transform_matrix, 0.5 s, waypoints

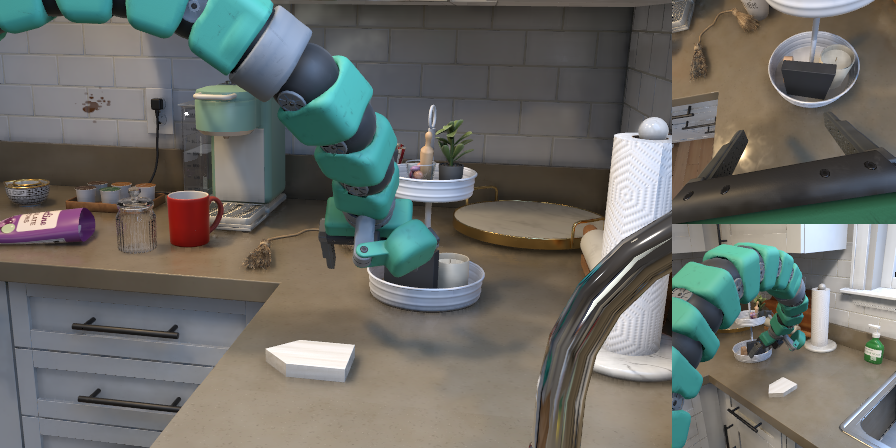R 734 -119 96, 44 49 -76, 75 -66 1, 106. Camera 108 -942 424, 55 80 -26, 83 -56 1
matrix: 0.492 0.753 0.437 0.734 0.575 -0.658 0.486 -0.119 0.654 0.012 -0.756 0.096; gripper: 0.106

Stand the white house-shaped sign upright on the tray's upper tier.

matrix: 0.238 0.966 0.104 0.679 0.890 -0.260 0.375 -0.129 0.389 0.003 -0.921 0.086
